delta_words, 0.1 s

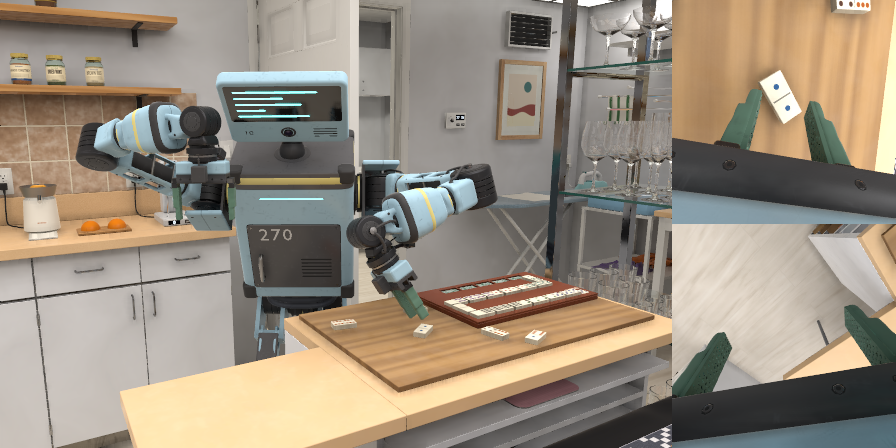R -300 207 1235, 0 100 0, 100 0 -2, 110. L 173 411 1139, 53 84 -6, 32 -27 -91, 43. Base. Camera 470, 0 18 98, 100 1 0

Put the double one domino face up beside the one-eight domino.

R right 0 L right 3 down 5 near 5 tipnear 4 ccw 15 tipleft 11 B500500500
